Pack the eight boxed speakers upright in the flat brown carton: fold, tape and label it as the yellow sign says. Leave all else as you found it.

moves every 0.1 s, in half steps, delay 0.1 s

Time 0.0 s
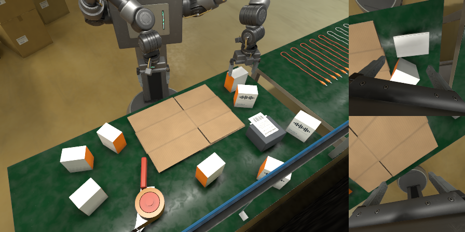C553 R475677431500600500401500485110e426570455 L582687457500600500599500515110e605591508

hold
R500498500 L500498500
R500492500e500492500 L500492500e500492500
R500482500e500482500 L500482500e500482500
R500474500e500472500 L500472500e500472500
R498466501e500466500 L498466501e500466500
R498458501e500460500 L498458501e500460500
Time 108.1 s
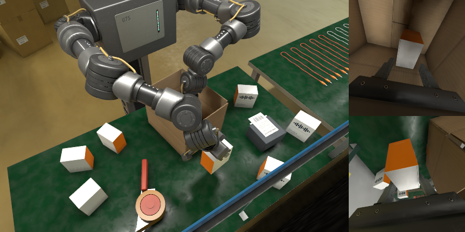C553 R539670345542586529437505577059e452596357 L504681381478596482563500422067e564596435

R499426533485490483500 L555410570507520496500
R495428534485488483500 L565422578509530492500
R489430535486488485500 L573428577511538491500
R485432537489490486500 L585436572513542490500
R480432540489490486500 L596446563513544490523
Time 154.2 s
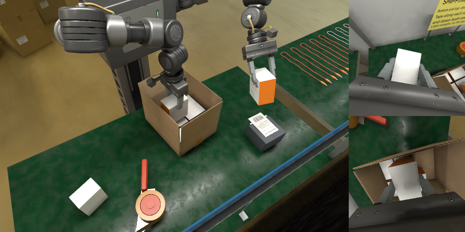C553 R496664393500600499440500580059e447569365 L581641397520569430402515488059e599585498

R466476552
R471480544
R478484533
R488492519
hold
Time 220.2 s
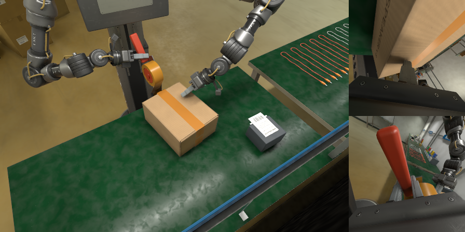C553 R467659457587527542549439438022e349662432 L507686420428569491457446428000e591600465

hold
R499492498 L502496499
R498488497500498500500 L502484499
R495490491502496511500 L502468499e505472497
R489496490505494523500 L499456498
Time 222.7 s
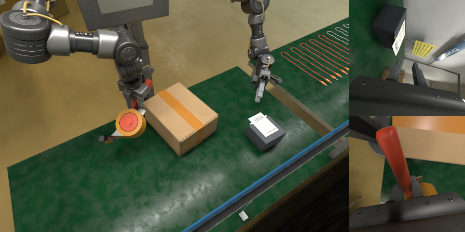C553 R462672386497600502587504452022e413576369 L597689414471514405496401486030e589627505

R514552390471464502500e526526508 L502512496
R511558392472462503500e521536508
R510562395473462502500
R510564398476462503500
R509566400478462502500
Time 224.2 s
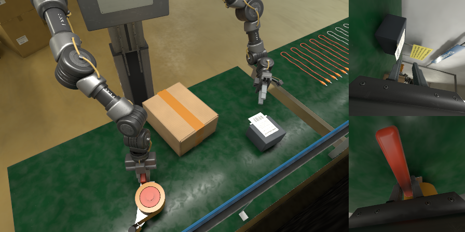C553 R467713329502594467600500507022e424611379 L598691413473513405496401488030e587630504

R498528501e507534515
R499526503e508532514
R500522500500500500520e507522515
Re505514509
R500508500500500500500
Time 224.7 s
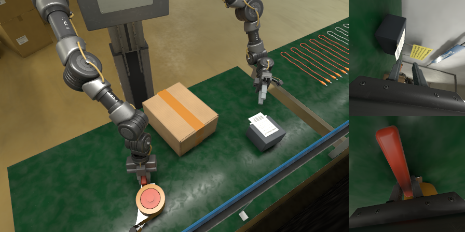C553 R467718329502594467600501507023e426617382 L598691413473513405496401488030e587630504

hold
R498504501
hold
hold
hold
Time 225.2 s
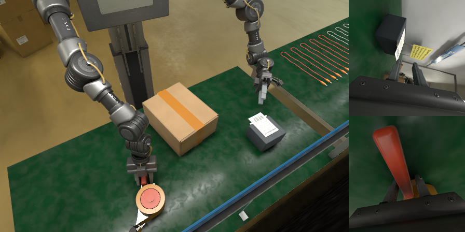C553 R467720329502594467600501507042e426617382 L598691413473513405496401488030e587630504

R500498500
R500492500
R500478500
R500450500
R499420503502502499500
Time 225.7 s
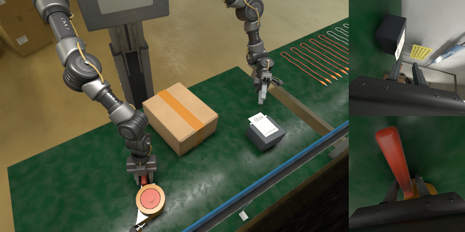C553 R467717329501594467600501507042e423613379 L598691413473513405496401488030e587630504

R492398514512516497500
R488390531525530494500
R486394546532542492500
R485400556534548491500e463438474
R489410566534554491500
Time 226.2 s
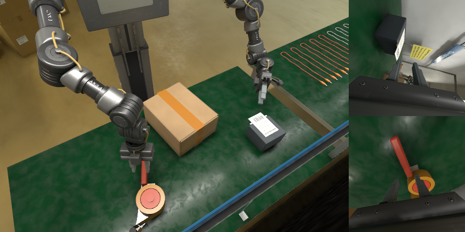C553 R465692336501598481599497486042e413596370 L598691413473513405496401488030e587630504

R497420570531554490460e466456483
R509434575530556491460e477456489
R520446577528556492460e486454492
R534460582526558493471e504460495
R547470584526560496500e517468501
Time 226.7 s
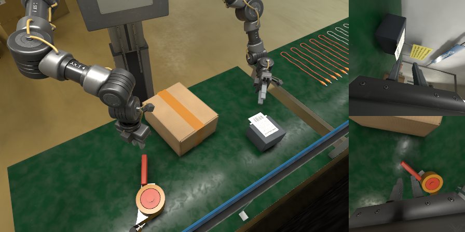C553 R466675353506600504581497442008e408585367 L598691413473513405496401488030e587630504

R560482585525560499500e530490507
R566490584523558500500e537508510
R570494583522558501500e541526512
R575494583523556502500e544520518
R575498583524558504500e548518520
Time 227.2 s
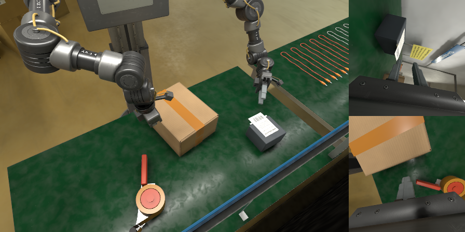C553 R482671374513598518543511410000e417587370 L598691413473513405496401488030e587630504

R576496580525556506500e551518522
R573492577525556506500
R570490574526556508500
R566486572527556509500
R562484570529554508500
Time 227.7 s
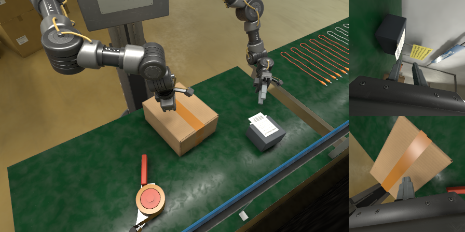C553 R500669393519593531495532405000e428593376 L598691413473513405496401488030e587630504

R560480566530552507500
R554482561530550507500
R550488558529546508500
R542496549525538506500
R527508533515522502500
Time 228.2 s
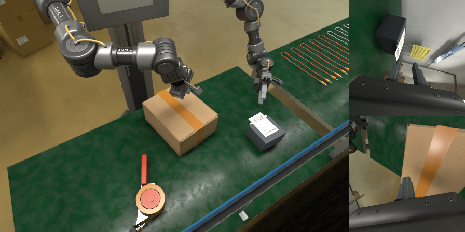C553 R514666409529586543455552427000e434601381 L598691413473513405496401488030e587630504

R511518514
R502516503
hold
hold
hold
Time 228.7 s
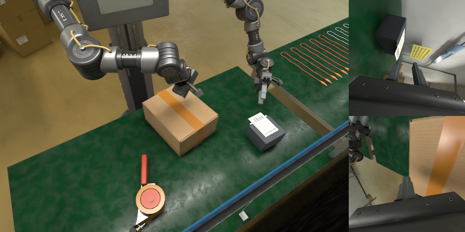C553 R517668412531584545451555432000e435604382 L598691413473513405496401488030e587630504

L497510495
R500500500 L494520490
L491532482
L492536476
L490536473
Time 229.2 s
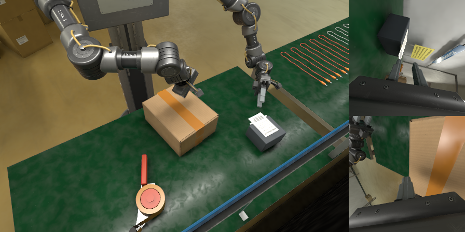C553 R517668412531584545451555432000e435604382 L597696410473513405496401488030e582637500

L490530473500498500500
L490520469
L490512464
L492506465
L494504471
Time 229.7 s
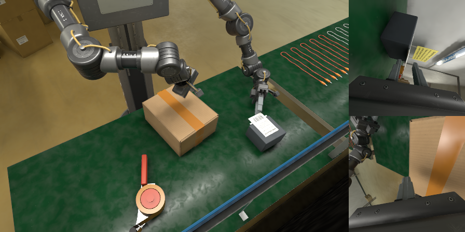C553 R517668412531584545451555432000e435604382 L594701402473512404497401488030e576644493

L495502484
hold
hold
L501498502500500500470
L500498500
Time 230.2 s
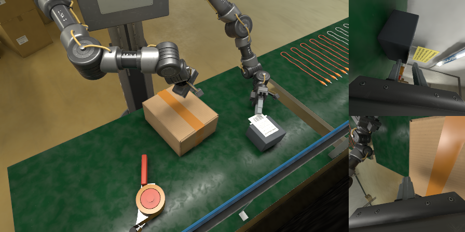C553 R517668412531584545451555432000e435604382 L594702400474513404497401488030e575644492

hold
hold
hold
L500502500
hold
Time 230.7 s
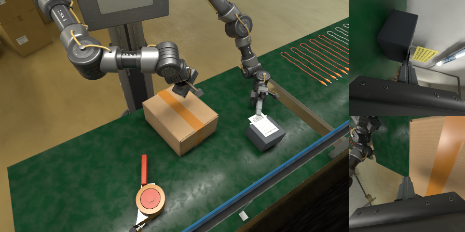C553 R517668412531584545451555432000e435604382 L594701400474512404497401488000e575644492

hold
hold
hold
L500500500
L500488500
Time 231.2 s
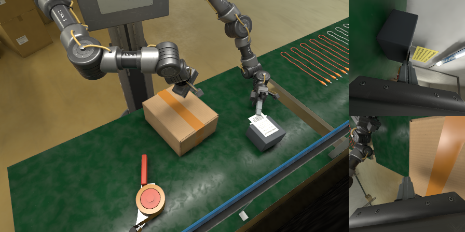C553 R517668412531584545451555432000e435604382 L594701400474512404497401489000e575644492

L500474500
L502456499
L500450500
L500452500
L498460501
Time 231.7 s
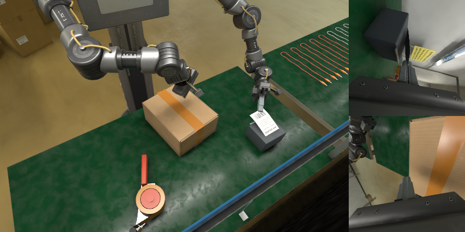C553 R517668412531584545451555432000e435604382 L594692400474513404497401488000e586632496

L494472501
L489480505499500503500
L472482508495492510500
L456478513490482518500e503496524
L432476519488476522500e500502526
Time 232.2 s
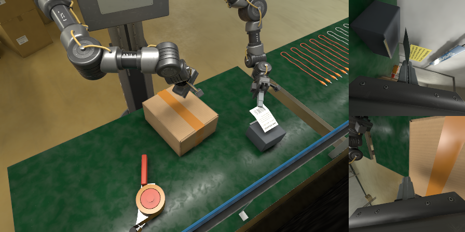C553 R517668412531584545451555432000e435604382 L589686402478508403504400491000e589627501

L421472525488476522500
L412472529488480519500
L411474531489482516500
L413474535490484514500
L413474538490488511500
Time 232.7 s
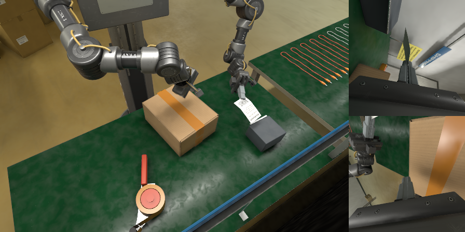C553 R517668412531584545451555432000e435604382 L568680409496497400520402502000e587630507

L415474541493490507500
L415476545496492505500e475530539
L415478545498496501500e473530547
L414478544500498496500e471530548
L411480539500502493500e471528537
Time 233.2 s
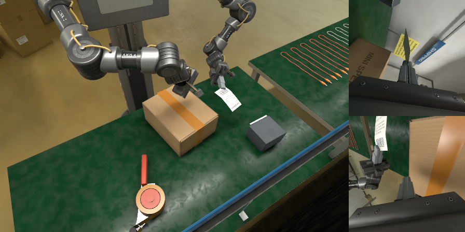C553 R517668412531584545451555432000e435604382 L547674420502495400522403506000e581637517

L407486536504504491500
L403490529506508487500
L400494522507510484500
L399496515508512483500
L400498513510512482500
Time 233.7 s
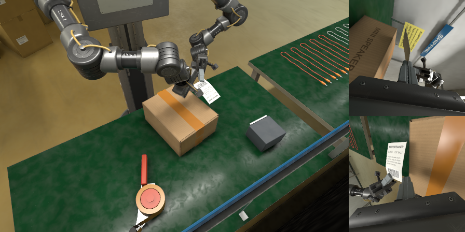C553 R517668412531584545451555432000e435604382 L523671427496500400511401500000e574644520

L405502510512514481500e472530489
L417504507510512482500e474528485
L443506503505508490500
L468508501502504496500
hold
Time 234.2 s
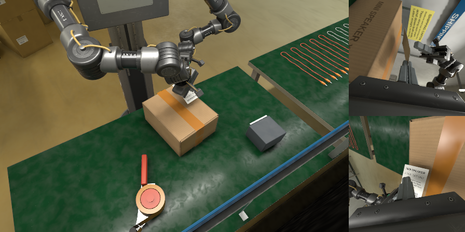C553 R517668412531584545451555432000e435604382 L506672428489507401499400493000e568650518

L497502502
hold
L500500500
hold
hold
R500510500 L500510500
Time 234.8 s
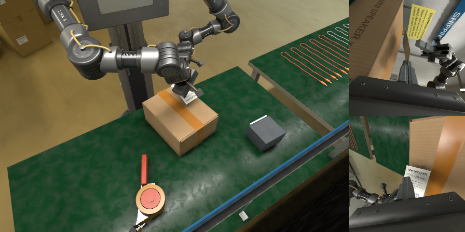C553 R517668412531584545451555432000e435604382 L505673428489507401499400493000e568651518

R500524500 L500520500500498500500
R500536500 L500528500
R500540500 L499528498500498500500
R500544500 L499530498
R498542501 L500530500500498500500
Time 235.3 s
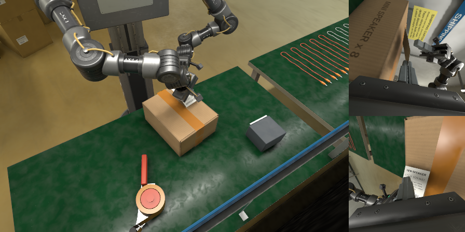C553 R517677412531584545451555432000e436608384 L505679428490507401499400493000e565653518

R497536499 L500530500
R499530498 L500526500500498500500
R499524498e502506503 L500514500
R500522500e502504503
R500522500 L500500500
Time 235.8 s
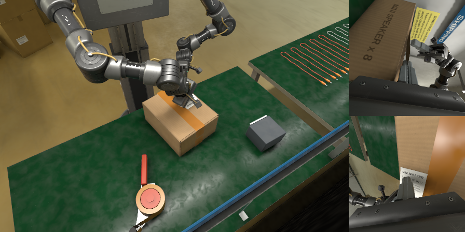C553 R517684412531584545451555432000e436611386 L506684428491507401499400493000e563654518

R500520500 L500500500502500499512
hold
L500500500500500500500
hold
hold
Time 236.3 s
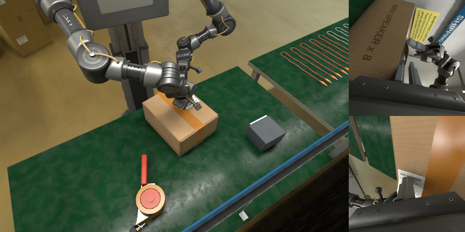C553 R517687412531584545451555432000e436612387 L506683428491507401499400493012e563654518

hold
L498502501
L492502510
L487502520
L479502534
R498500501 L481498542
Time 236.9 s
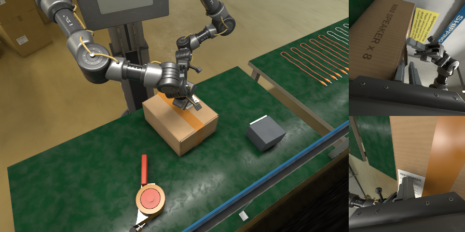C553 R517687412531584545451555432000e436612387 L504683430491507401499400493012e562655520

R496490505 L502490546
R491480512 L526478545500500500538
R479482527 L540464541
R466494540 L542454537
R470510535 L539444532
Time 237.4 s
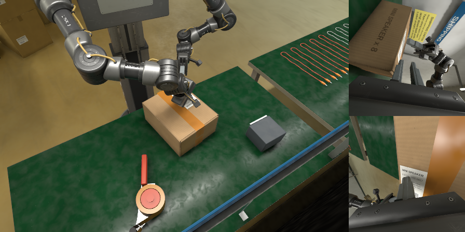C553 R514684416531584545451555432000e431614384 L508678441491508401499400492034e568647529

R484518519 L530440526
R495518508 L523448519
R499506503 L517462513
R498490504 L510480508
R490480511 L502492503
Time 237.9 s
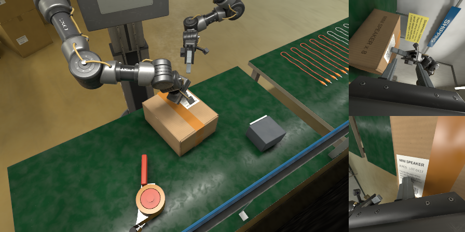C553 R511687420531584545451555432000e429617384 L515666446491508401499400492050e575639533

R476482526 L500498500
R466492540
R471510537
R484520519
R494518506
